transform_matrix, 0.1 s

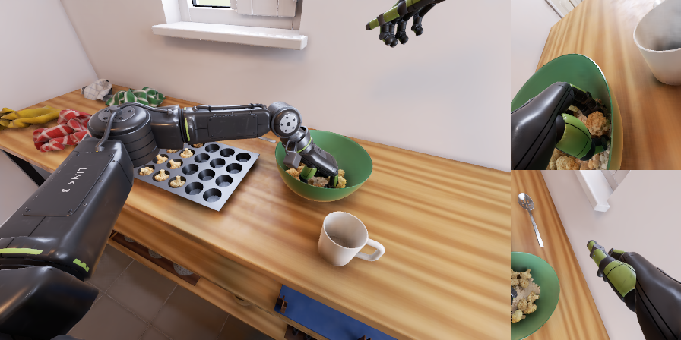R 622 -138 334, 0 -1 -100, 87 49 -1, 0, tips 64 96 80, 23 81 105, 5 84 111, -13 78 105, -32 69 91. L 506 -35 26, 0 1 -100, -18 98 0, 27, tips 15 -24 124, 24 -66 126, 6 -66 125, -10 -40 66, -21 -39 60. Base. Head 15 42. Camera 104 21 437, 72 19 -67, 26 -97 0
right matrix: -0.493 0.870 -0.004 0.622 0.870 0.493 -0.006 -0.138 -0.003 -0.007 -1.000 0.334; gripper: 0.000; thumb: 0.064 0.096 0.080; index: 0.023 0.081 0.105; middle: 0.005 0.084 0.111; ring: -0.013 0.078 0.105; little: -0.032 0.069 0.091
left matrix: -0.983 -0.181 0.002 0.506 -0.181 0.983 0.005 -0.035 -0.003 0.005 -1.000 0.026; gripper: 0.027; thumb: 0.015 -0.024 0.124; index: 0.024 -0.066 0.126; middle: 0.006 -0.066 0.125; ring: -0.010 -0.040 0.066; little: -0.021 -0.039 0.060
base: 0.000 0.000 0.000
head: 0.261 0.734

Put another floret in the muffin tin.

right matrix: -0.493 0.870 -0.004 0.622 0.870 0.493 -0.007 -0.137 -0.004 -0.007 -1.000 0.334; thumb: 0.064 0.095 0.079; ring: -0.013 0.079 0.105
left matrix: -0.983 -0.181 0.002 0.506 -0.181 0.983 0.005 -0.035 -0.003 0.005 -1.000 0.027; gripper: 0.011; thumb: 0.015 -0.026 0.124; index: 0.024 -0.064 0.126; middle: 0.006 -0.062 0.125; little: -0.021 -0.039 0.059
head: 0.259 0.734
